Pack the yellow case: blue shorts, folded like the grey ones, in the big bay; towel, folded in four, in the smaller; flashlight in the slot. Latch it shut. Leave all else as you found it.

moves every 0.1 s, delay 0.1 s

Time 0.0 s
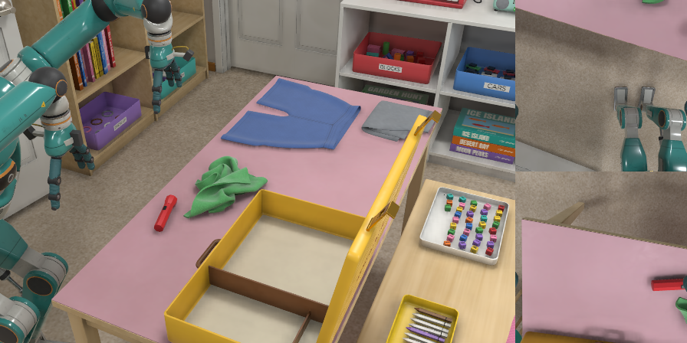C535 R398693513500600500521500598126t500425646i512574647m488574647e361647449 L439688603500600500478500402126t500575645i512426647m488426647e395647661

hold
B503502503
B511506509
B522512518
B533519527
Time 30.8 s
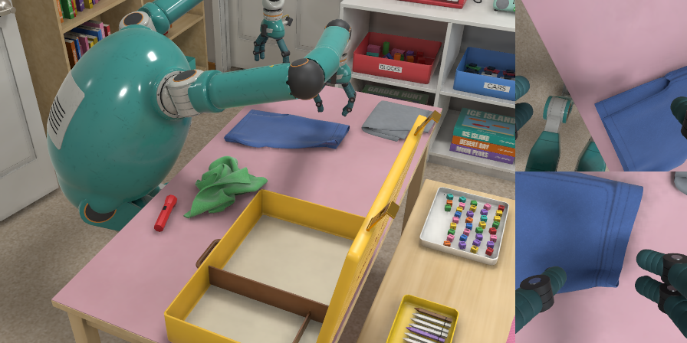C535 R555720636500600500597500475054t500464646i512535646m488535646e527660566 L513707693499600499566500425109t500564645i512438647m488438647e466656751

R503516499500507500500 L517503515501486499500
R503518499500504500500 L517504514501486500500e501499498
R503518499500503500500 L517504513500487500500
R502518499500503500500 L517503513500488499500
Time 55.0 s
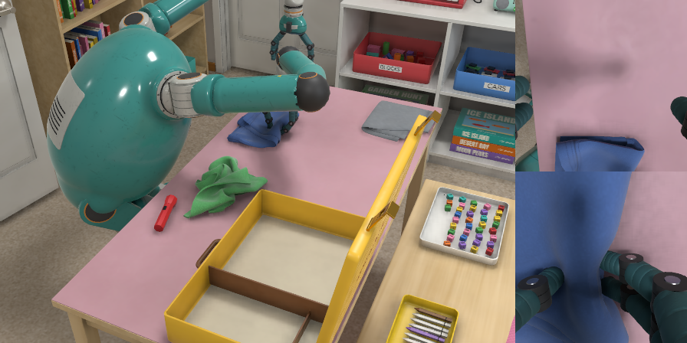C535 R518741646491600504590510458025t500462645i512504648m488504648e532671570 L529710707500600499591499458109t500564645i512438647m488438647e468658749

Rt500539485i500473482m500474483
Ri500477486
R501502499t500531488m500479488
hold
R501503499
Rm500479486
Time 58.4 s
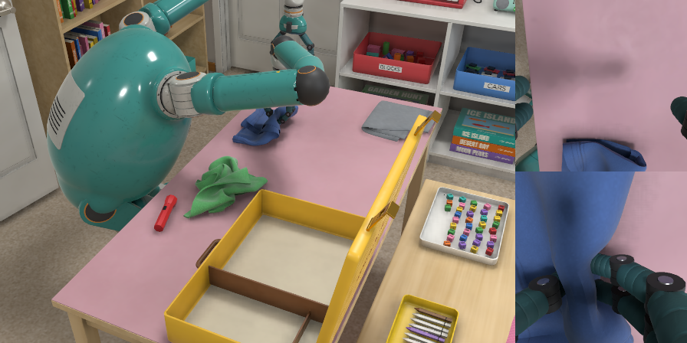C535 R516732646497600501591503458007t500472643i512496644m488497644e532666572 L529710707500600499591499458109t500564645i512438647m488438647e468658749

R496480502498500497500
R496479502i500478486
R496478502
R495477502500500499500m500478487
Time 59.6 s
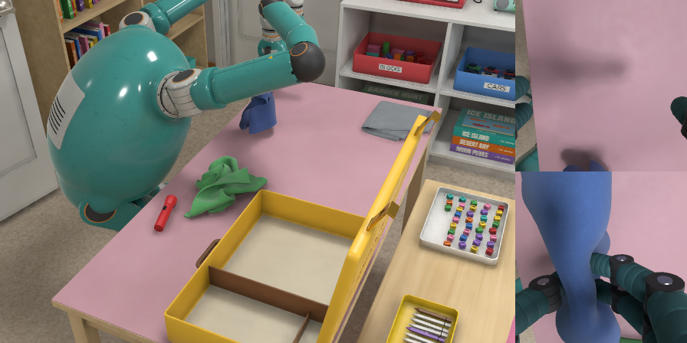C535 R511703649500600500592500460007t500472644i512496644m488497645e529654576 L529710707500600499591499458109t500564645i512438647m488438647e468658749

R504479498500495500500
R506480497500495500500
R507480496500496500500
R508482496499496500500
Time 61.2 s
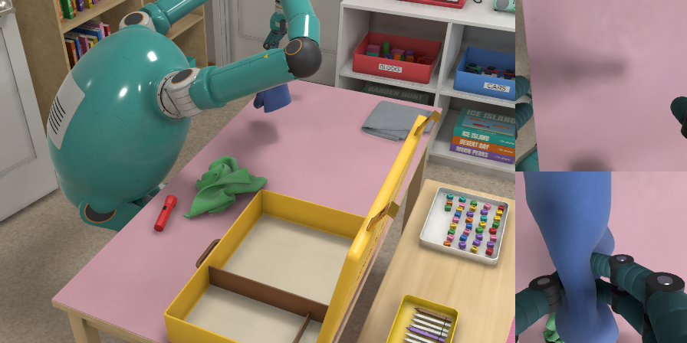C535 R520684644500600499597499474007t500473644i512496644m488497645e526650574 L529710707500600499591499458109t500564645i512438647m488438647e468658749

hold
hold
hold
hold
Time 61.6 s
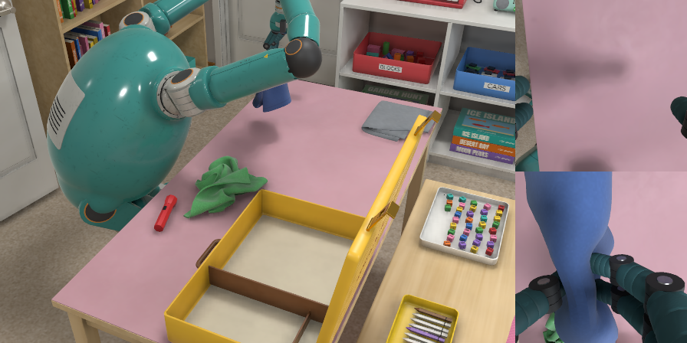C535 R520684644501600499597499474007t500473644i512496644m488497645e526650574 L529710707500600499591499458109t500564645i512438647m488438647e468658749

hold
hold
hold
hold
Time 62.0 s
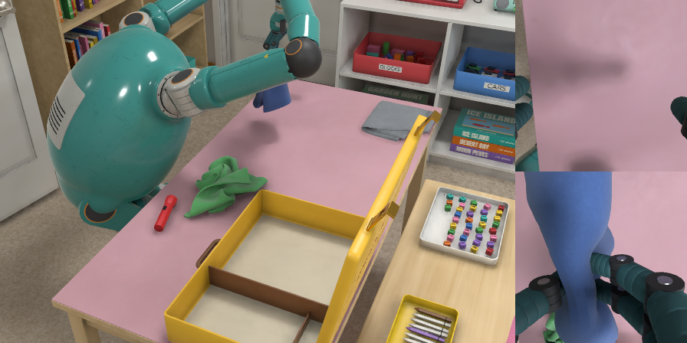C535 R520684644500600499597499474007t500473644i512496644m488497645e526650574 L529710707500600499591499458109t500564645i512438647m488438647e468658749

hold
hold
hold
hold
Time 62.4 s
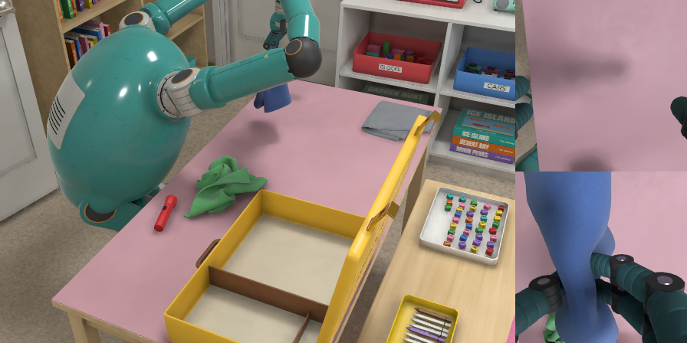C535 R520684644500600499597499474007t500473644i512496644m488497645e526650574 L529710707500600499591499458109t500564645i512438647m488438647e468658749

hold
hold
hold
hold
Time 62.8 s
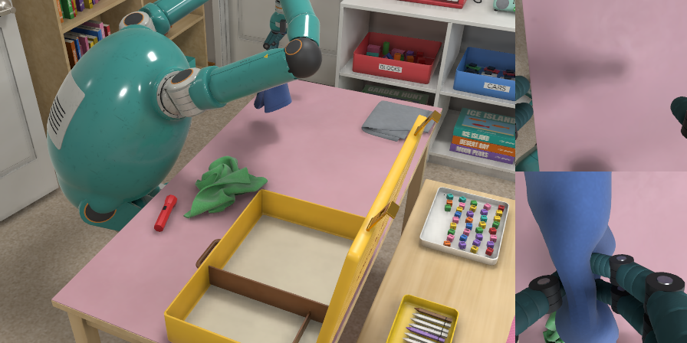C535 R520684644500600499597499474007t500473644i512496644m488497645e526650574 L529710707500600499591499458109t500564645i512438647m488438647e468658749

hold
hold
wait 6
B499499498
B499498491
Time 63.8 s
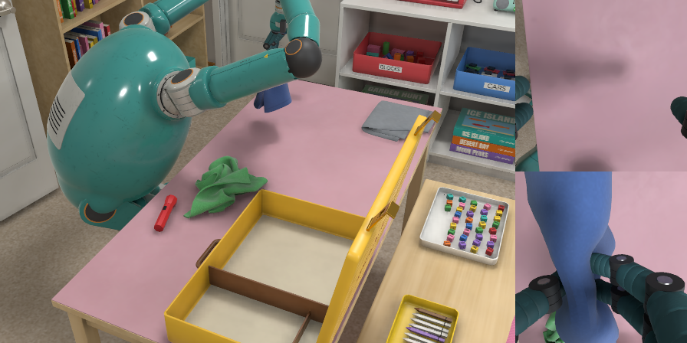C535 R520684644500600499597499474007t500473644i512496645m488497645e526650574 L529710707500600499591499458109t500564645i512438647m488438647e468658749

B499497481
B498495470
B497492460
B496490451
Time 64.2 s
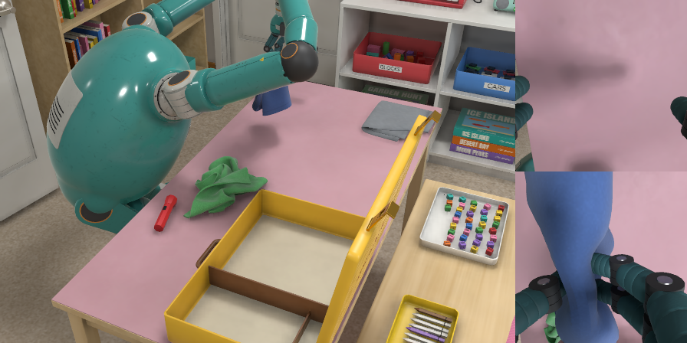C535 R520684637500600499595499469007t500473644i512496645m488497645e523650566 L533710699500600499588499453109t500564645i512438647m488438647e473658745

B495489443
B495488436
B494487429
B494486425
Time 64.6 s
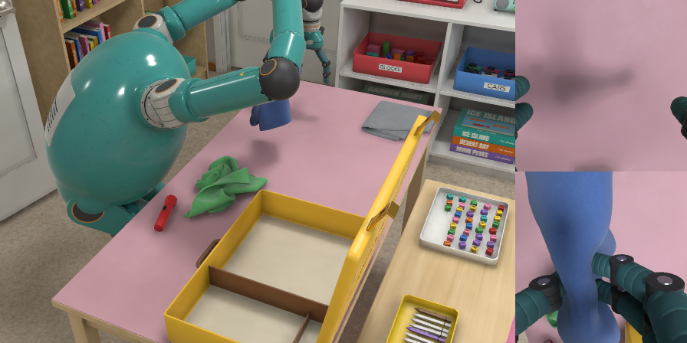C535 R518684610500600499588499452007t500473644i512496644m488497645e504651537 L542710668500600499578499437109t500564645i512438647m488438647e495658721

B494486422
B494486420
B493485419
B493485421
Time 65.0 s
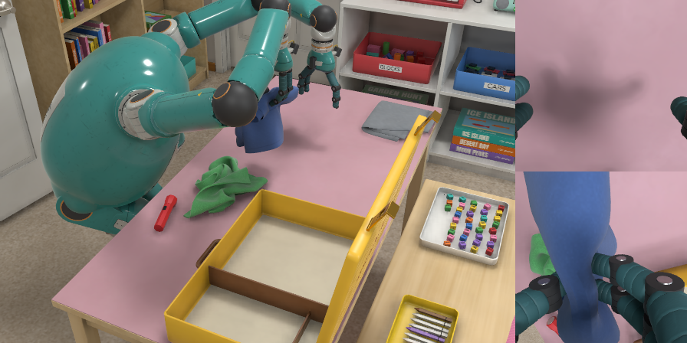C535 R510684582500600499576499435007t500473644i512496644m488497645e484651516 L545710635500600499563500423109t500564645i512438647m488438647e508658700

B493486423
B494487428
L500500501500499500500 B495488434
B496489440
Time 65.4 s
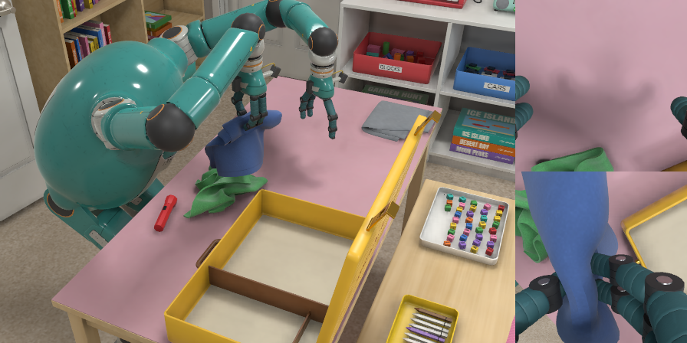C535 R494684554500600499559499420007t500473644i512496644m488497645e454651496 L540710597500600500544500410109t500564645i512438647m488438647e519658669

L500500500500500500500 B496490448
B497492457
B497494467
B498496477
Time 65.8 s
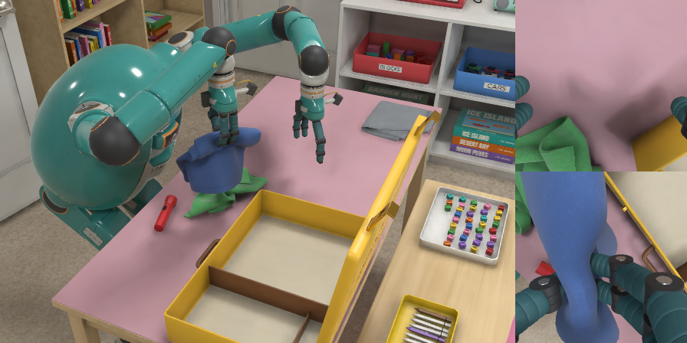C535 R478684536500600499545499411006t500473644i512496644m488497645e427651484 L531710570500600500528500404109t500564645i512438647m488438647e523658643

B499497487
hold
hold
hold
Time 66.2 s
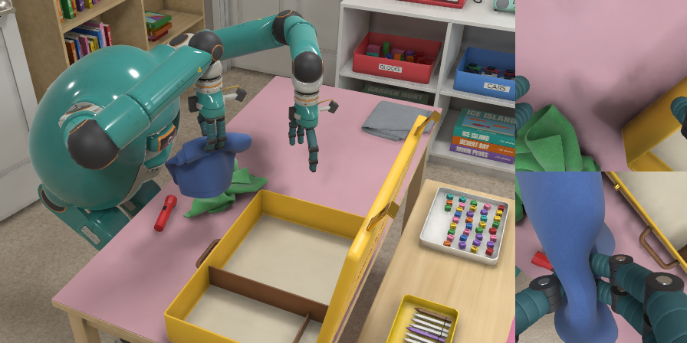C535 R475684532500600499542499409006t500473644i512496644m488497645e424651483 L528710565500600500525500403109t500564645i512438647m488438647e523658639

hold
hold
hold
hold
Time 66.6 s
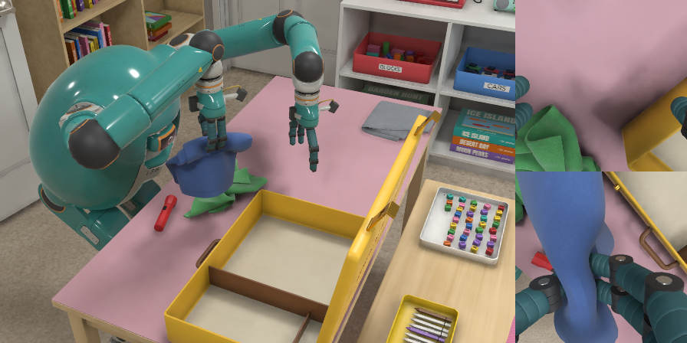C535 R475684533500600499542499409006t500473644i512496644m488497645e424651483 L529710565500600500525500403109t500564645i512438647m488438647e523658640

hold
hold
hold
hold
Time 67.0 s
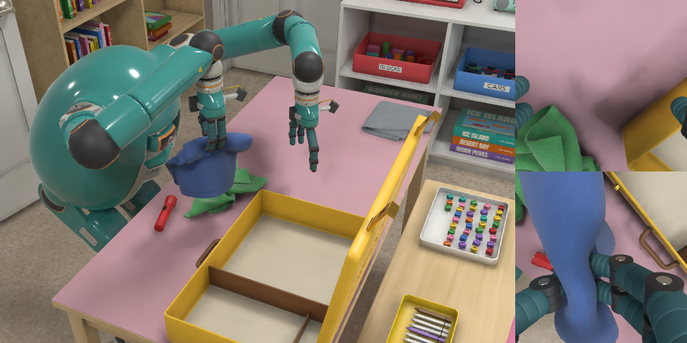C535 R475684533500600499542499409006t500473644i512496644m488497645e424650483 L529710565500600500525500403109t500564645i512438647m488438647e523658639

hold
hold
hold
hold
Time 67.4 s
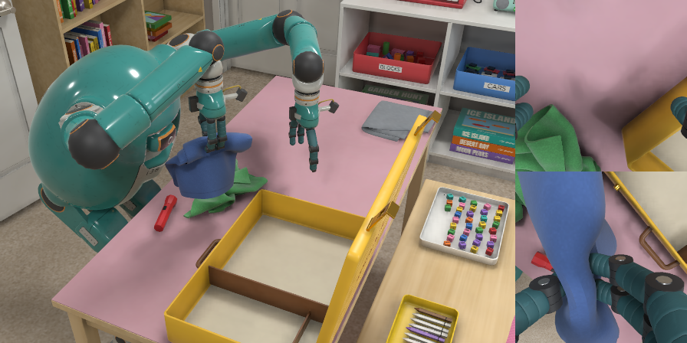C535 R475684533500600499542499409006t500473644i512496644m488497645e424651483 L529710565500600500525500403109t500564645i512438647m488438647e523658639

hold
hold
hold
hold
